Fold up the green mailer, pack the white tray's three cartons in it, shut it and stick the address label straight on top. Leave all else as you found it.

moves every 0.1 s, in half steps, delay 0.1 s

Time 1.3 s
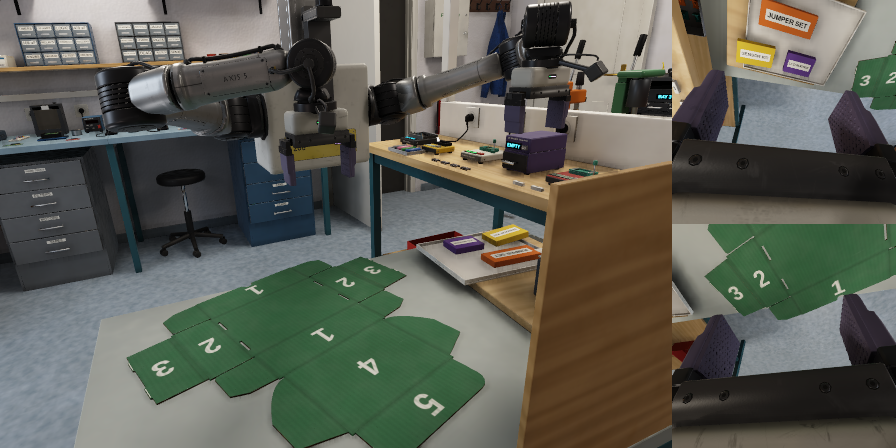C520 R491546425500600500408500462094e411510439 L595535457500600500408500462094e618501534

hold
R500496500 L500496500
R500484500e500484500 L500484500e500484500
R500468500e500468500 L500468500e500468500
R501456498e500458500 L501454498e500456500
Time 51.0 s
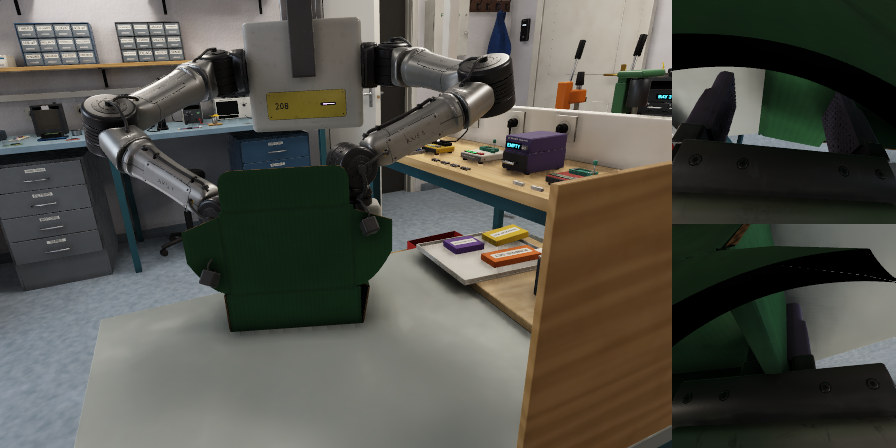C520 R448606428500600499400500495009e386523466 L505588430500600500400500495080e574513466

L504516502499500518500
L502518502498500536470
L496514502499500542500
L488512503498500538500
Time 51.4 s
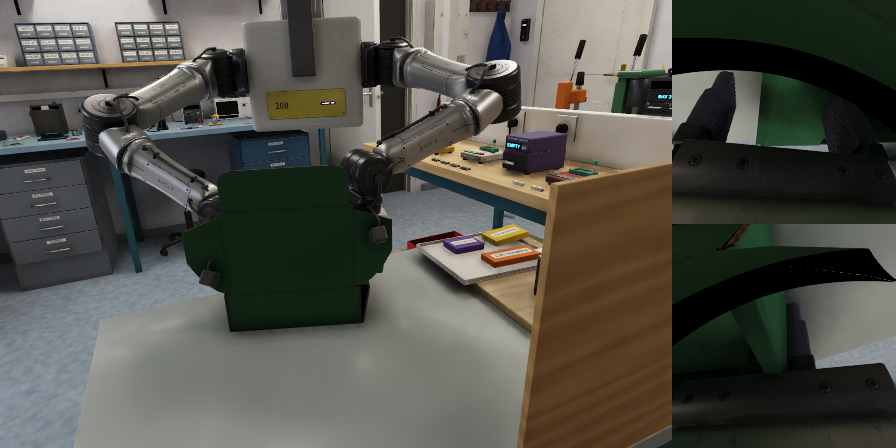C520 R448606428500600499400500495009e386523466 L505591430479598499402479495080e581518470

L484508501498500528500
L486502501499498516500
L490500501499500508500
L494500500
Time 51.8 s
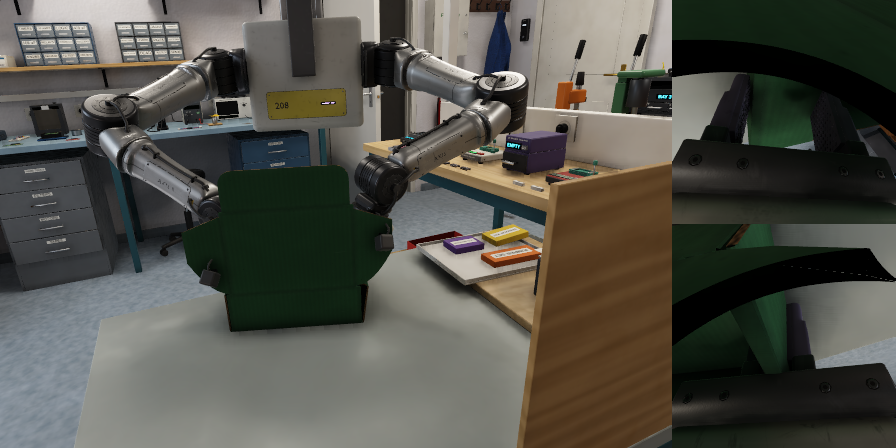C520 R448606428500600499400500495009e386523466 L502592430464593498407464495051e584523473

L498502502500500500500
hold
L500502502
hold
L500502502500500498493
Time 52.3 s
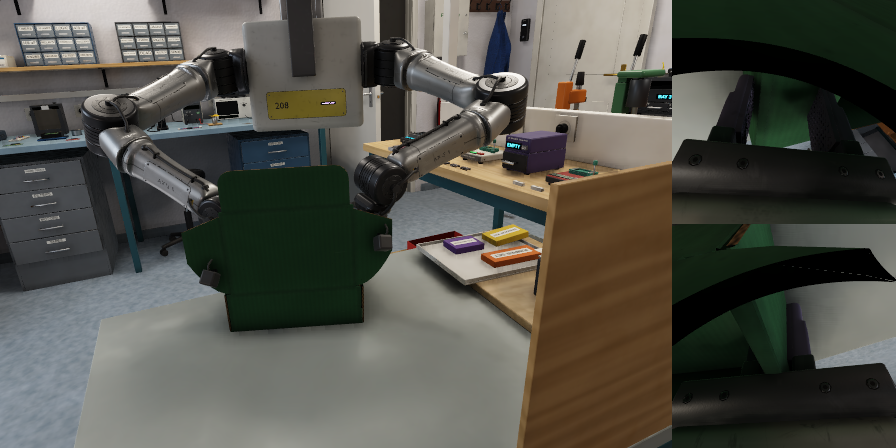C520 R448606428500600499400500495009e386523466 L501592430464593498407464495051e583523473

L500508502501500484500
L500512502502500470500e456478471
L500516502504500464500
L500518502502500464500
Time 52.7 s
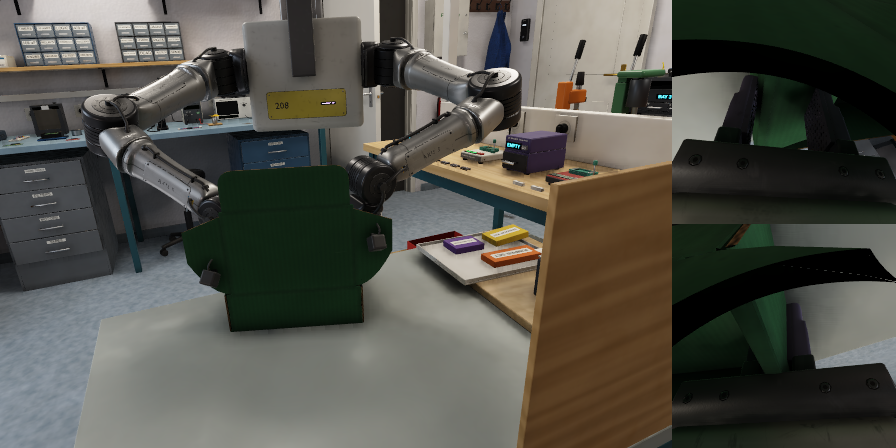C520 R448606428500600499400500495009e386523466 L501594430481598499402481495044e576519468

L502524502502500468500
L506528502500500474500
L508530503501500486500
L508532505
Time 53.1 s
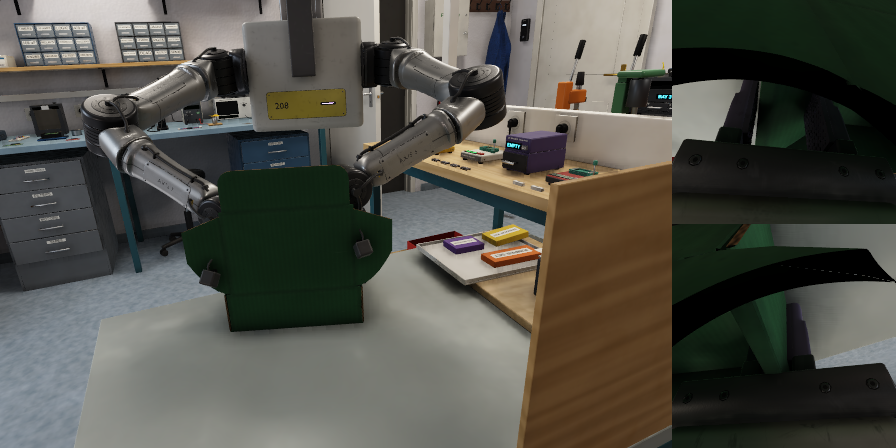C520 R448606428500600499400500495009e386523466 L502599430500600500400500495044e568519465

L510534503
L512532503500500500460
L510522503500500500460
L508514503500500500460
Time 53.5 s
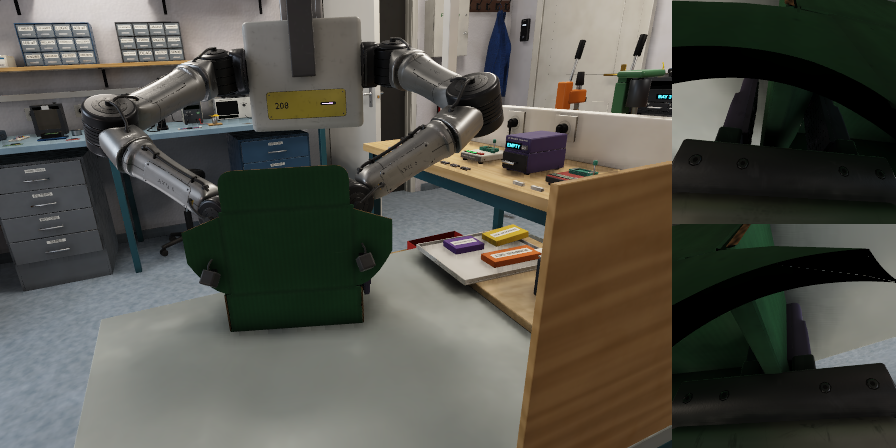C520 R448606428500600499400500495009e386523466 L504604430500600500400500495044e569523466

L506506502
L508502501500500498465
L512500501
L514500501
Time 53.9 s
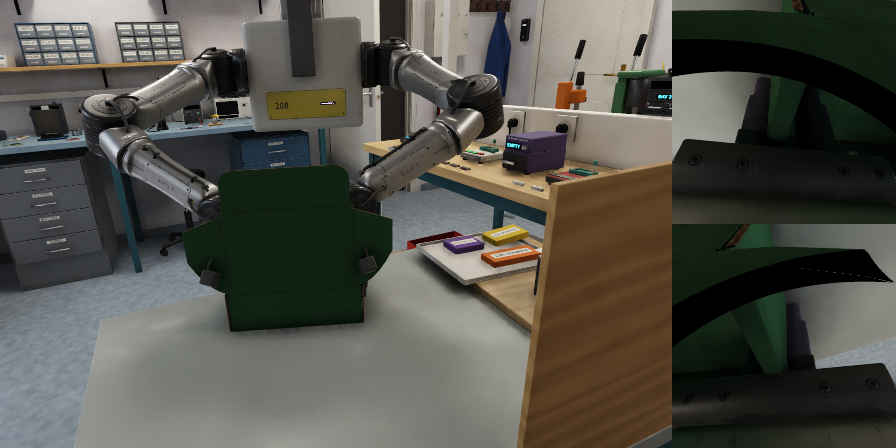C520 R448606428500600500400500495009e386523466 L504605430499600500400499495021e570523466

L512502501
L508504501
hold
hold
